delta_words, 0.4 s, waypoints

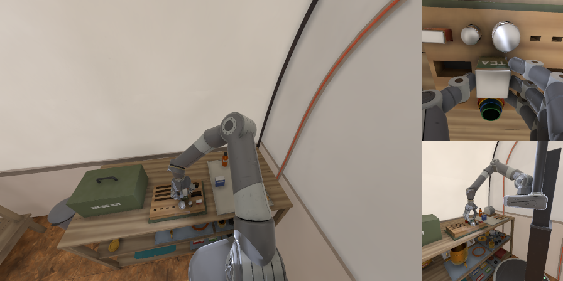R -178 848 483, -2 100 5, -99 -1 -15, 45, tips 0 -35 175, 30 32 178, 0 33 178, -30 31 178. Base. Camera 959, 0 64 76, 100 0 0

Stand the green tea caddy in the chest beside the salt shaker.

R down 3 away 1 tipaway 0 close 14t500507499i500496499m500496499r500496499 B500500500
